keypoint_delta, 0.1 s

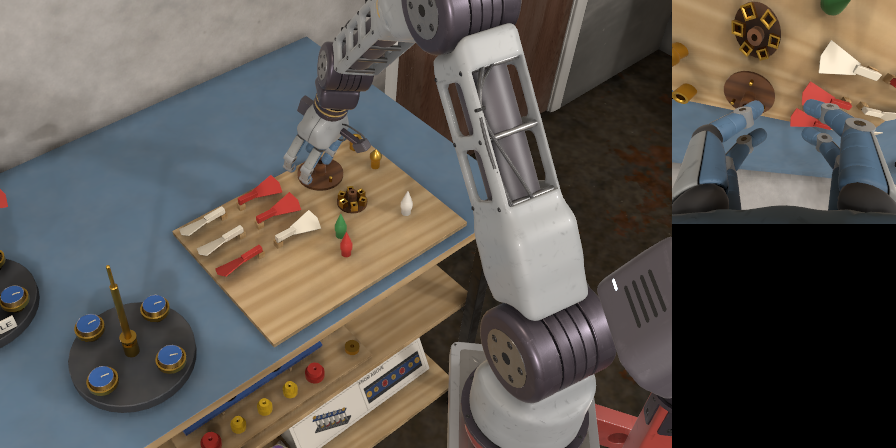R -45 1005 1106, -25 95 16, -55 0 -84, 44, tips 18 -30 147, 18 30 147, -18 29 147, -18 -30 146. Camera 1906, 0 73 69, 100 0 0

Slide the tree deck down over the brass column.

R527515532497497510487497506t500500500i500500500m500500500r500501500
